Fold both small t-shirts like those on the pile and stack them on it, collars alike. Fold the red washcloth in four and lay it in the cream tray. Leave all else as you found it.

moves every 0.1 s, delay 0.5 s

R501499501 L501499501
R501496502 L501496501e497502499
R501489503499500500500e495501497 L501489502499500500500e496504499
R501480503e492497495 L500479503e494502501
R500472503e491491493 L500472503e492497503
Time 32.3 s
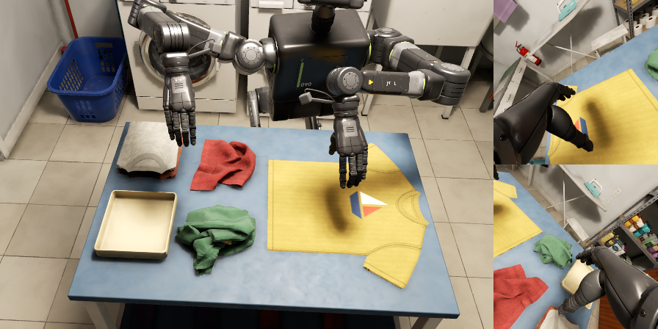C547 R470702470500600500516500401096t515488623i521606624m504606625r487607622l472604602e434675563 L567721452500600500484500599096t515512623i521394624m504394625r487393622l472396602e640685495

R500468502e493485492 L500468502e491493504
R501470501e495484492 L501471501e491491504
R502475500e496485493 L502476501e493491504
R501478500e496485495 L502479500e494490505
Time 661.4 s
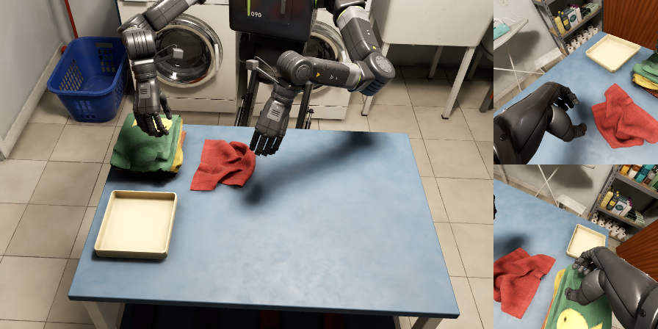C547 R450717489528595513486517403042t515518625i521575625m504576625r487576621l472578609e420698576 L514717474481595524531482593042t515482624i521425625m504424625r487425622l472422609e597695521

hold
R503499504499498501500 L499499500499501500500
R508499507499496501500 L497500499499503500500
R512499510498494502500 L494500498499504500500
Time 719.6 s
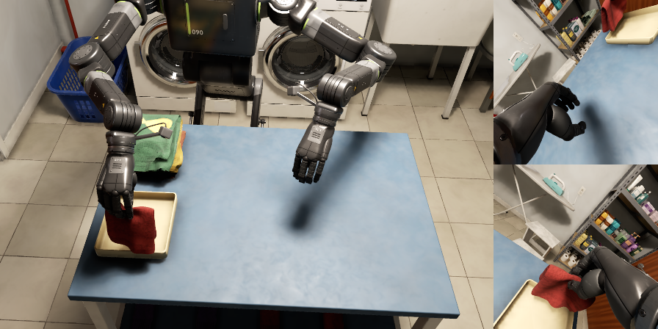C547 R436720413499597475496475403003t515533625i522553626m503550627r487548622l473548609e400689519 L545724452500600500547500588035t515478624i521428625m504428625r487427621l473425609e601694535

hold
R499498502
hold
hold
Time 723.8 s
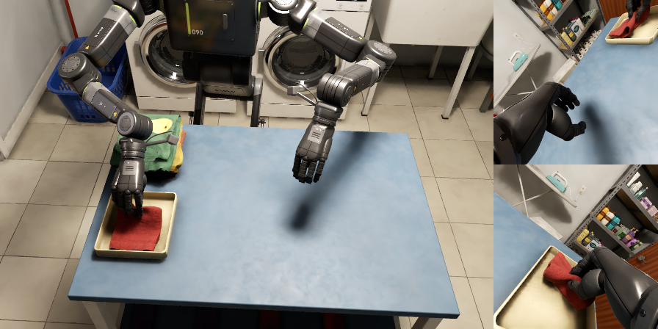C547 R436745435498595470496470405003t515533625i522553626m503550627r487548622l473548609e384706532 L545724452500600500547500588035t515478624i521428625m504428625r487427621l473425609e601695535

R500508513501500500500
R500506511
R499504508
R499503507
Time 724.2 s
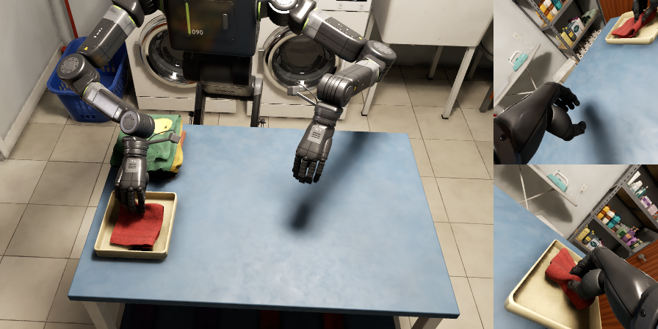C547 R437748440498595470496470405003t515533625i522553626m503550627r487548622l473548609e381709535 L545724452500600500547500588035t515478624i521428625m504428625r487427621l473425609e601695535

hold
hold
hold
R500496500
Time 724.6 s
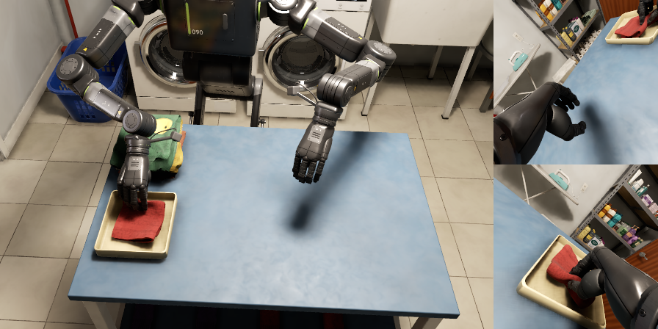C547 R437751445498596470496470405003t515533625i522553626m503550627r487548622l473548609e380711537 L545724452500600500547500588035t515478624i521428625m504428625r487427621l473425609e601695535

R500492499
R499488497
R499484495
R499481492
R499478490e502487492
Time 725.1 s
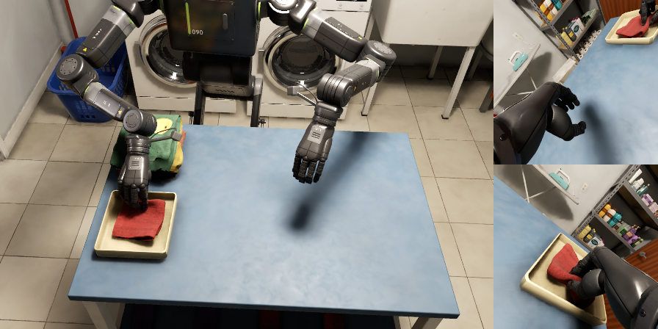C547 R437752445498596471496471405003t515533625i522553626m503550627r487548622l473548609e379711537 L545724452500600500547500588035t515478624i521428625m504428625r487427621l473425609e601695535

R499477489499500500500e502486491
R498478489
R499479489
R498478487499501499500
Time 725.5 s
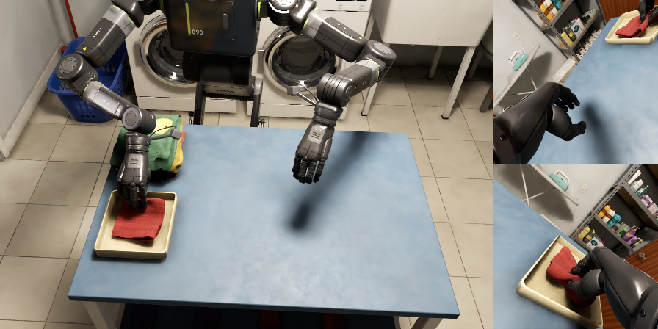C547 R437747444498596471496471404003t515533625i522553626m503550627r487548622l473548609e380709536 L545724452500600500547500588035t515478624i521428625m504428625r487427621l473425609e601695535

R499479487498501499500
R499479486498500500500
R499479485
R498478484498500500500
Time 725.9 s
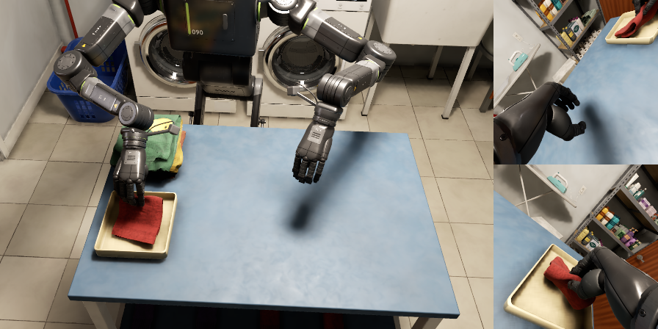C547 R436739439498595470497470405003t515533625i522553626m503550627r487548622l473548609e381704532 L545724452500600500547500588035t515478624i521428625m504428625r487427621l473425609e601695535

R499479483
R498480483498500500500
R498482482
R498485481498500500500
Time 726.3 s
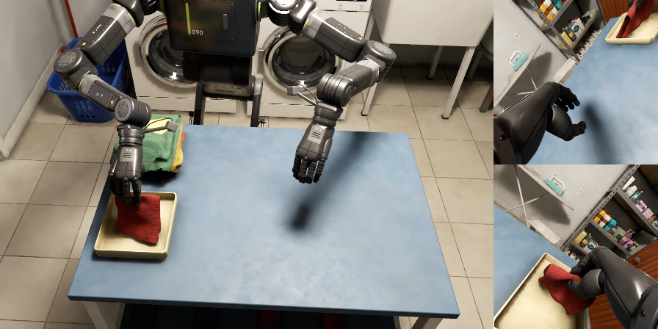C547 R436732433499595469496469405003t515533625i522553626m503550627r487548622l473548609e384700529 L545724452500600500547500588035t515478624i521428625m504428625r487427621l473425609e601695535

R498490480e513490491
R499493480498501500500e514491492
R498496477497501500500
R498497474497500500500
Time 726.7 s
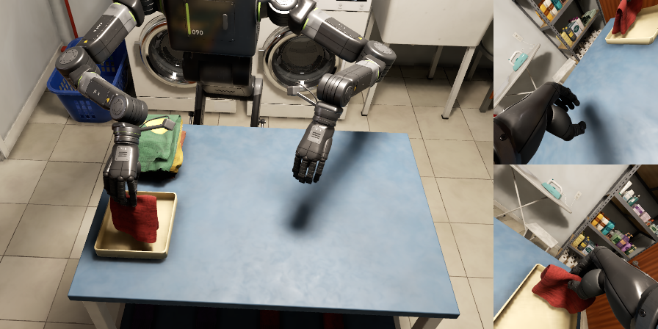C547 R436724426499594467496467406003t515533625i522553626m503550627r487548622l473548609e387696526 L545724452500600500547500588035t515478624i521428625m504428625r487427621l473425609e601695535

R498498472496500500500
R499498472496500500500
R499499475496500500500
R498498480497500500500
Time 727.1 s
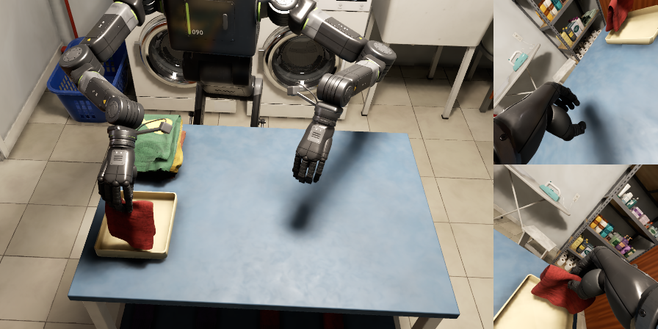C547 R436721418498594466496466406003t515533625i522553626m503550627r487548622l473548609e393693522 L545723452500600500547500588035t515478624i521428625m504428625r487427621l473425609e601694535

R498500487497500500500
R498504494
R499511499
R499516501
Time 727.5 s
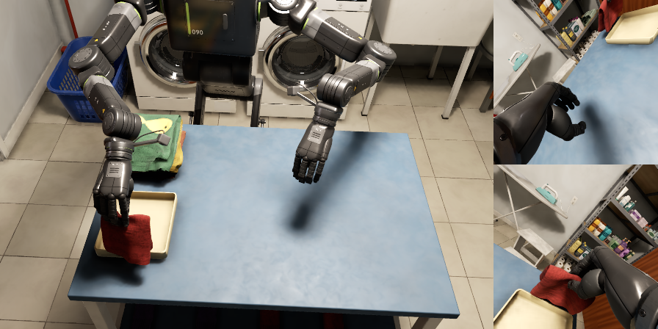C547 R435721405498592462496462408003t515533625i522553626m503550627r487548622l473548609e403691518 L545724452500600500547500588035t515478624i521428625m504428625r487427621l473425609e601694535

R499516501
R499511501
R499506501
hold
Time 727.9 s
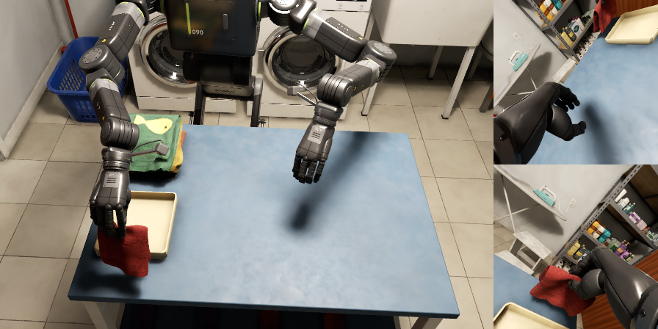C547 R435722401498591460496460409003t515533625i522553626m503550627r487548622l473548609e407691517 L545724452500600500547500588035t515478624i521428625m504428625r487427621l473425609e601694535

hold
hold
hold
hold
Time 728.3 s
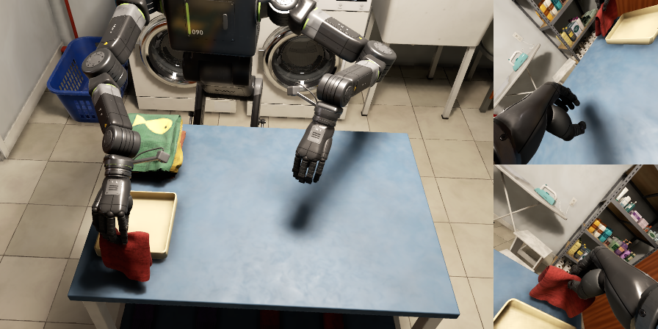C547 R435728401498591460496460409003t515533625i522553626m503551627r487548622l473548609e408693517 L545724452500600500547500588035t515478624i521428625m504428625r487427621l473425609e601694535

hold
hold
hold
hold
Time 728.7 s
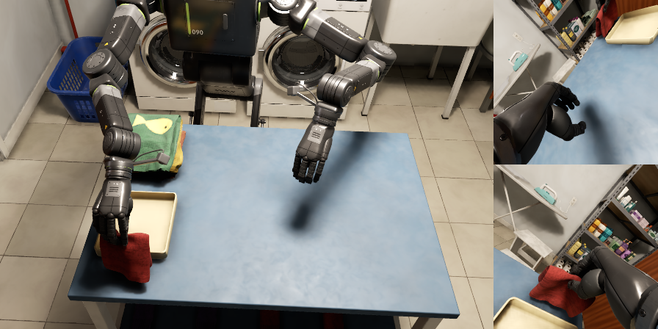C547 R435728401498591459496459409003t515533625i522553626m503550627r487548622l473548609e408693517 L545724452500600500547500588035t515478624i521428625m504428625r487427621l473425609e601694535

hold
hold
hold
hold
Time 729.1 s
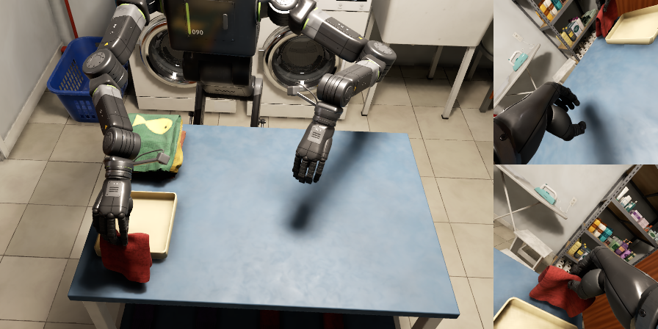C547 R435728401498591459496459409003t515533625i522553626m503550627r487548622l473548609e408693517 L545724452500600500547500588035t515478624i521428625m504428625r487427621l473425609e601694535

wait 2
R500500503
R500502504
R499505505
R499506506
R499507510
R500506513
R500505516501500500500e485505505
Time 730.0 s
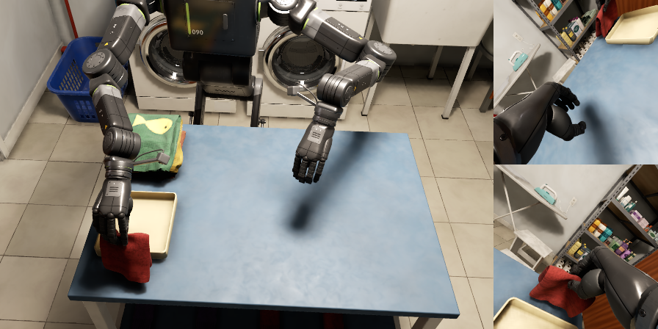C547 R435728401498591459496459409003t515533625i522553626m503550627r487548622l473548609e408694518 L545724452500600500547500588035t515478624i521428625m504428625r487427621l473425609e601694535

R500503516
R499504517
R500505516501500499500
R500505516
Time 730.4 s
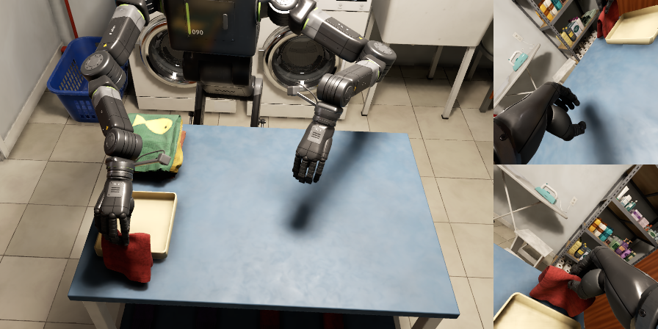C547 R435731404498591459496459409003t515533625i522553626m503550627r487548622l473548609e404697519 L545724452500600500547500588035t515478624i521428625m504428625r487427621l473425609e601694535

R500505515502500500500
R500507515
R499507514502500500500
R499507514
